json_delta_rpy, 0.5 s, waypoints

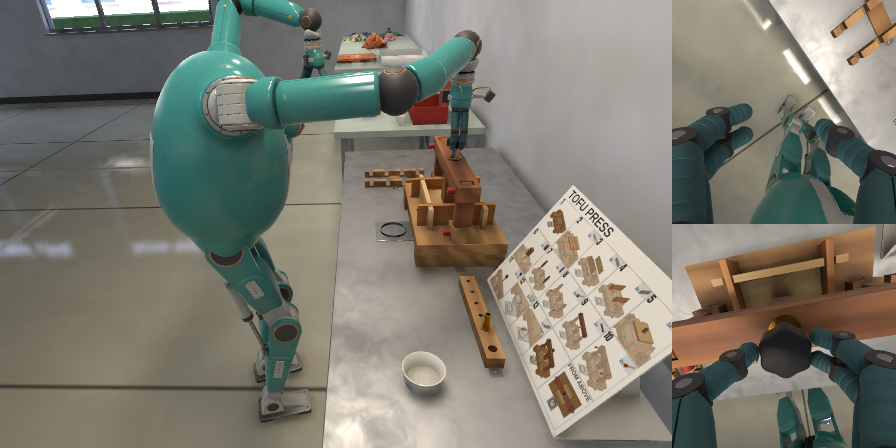R 577 -190 1028, 1 0 -100, -42 -91 -1, 45, tips 0 -31 145, 12 30 147, -12 31 146. L 310 331 1070, 1 0 -100, 51 -86 0, 56, tips 0 37 146, 12 -36 147, -12 -36 146. Base. Camera 0 -1159 1418, 20 84 -51, 96 -26 -5

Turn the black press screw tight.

{"right": {"position": {"x": 0.1, "y": 0.0, "z": 0.9}, "rotation": {"roll": 0.0, "pitch": -0.1, "yaw": 1.1}, "grip": 0.45, "thumb": {"thumb_x": 0.0, "thumb_y": -6.5, "thumb_z": 0.0}, "index": {"index_x": 0.0, "index_y": 6.5, "index_z": 0.0}, "middle": {"middle_x": 0.0, "middle_y": 6.1, "middle_z": 0.0}}, "left": {"position": {"x": -0.1, "y": 0.0, "z": 0.1}, "grip": 0.45, "thumb": {"thumb_x": 0.0, "thumb_y": 0.8, "thumb_z": 0.0}, "index": {"index_x": 0.0, "index_y": -0.1, "index_z": 0.0}, "middle": {"middle_x": 0.0, "middle_y": 0.3, "middle_z": 0.0}}}
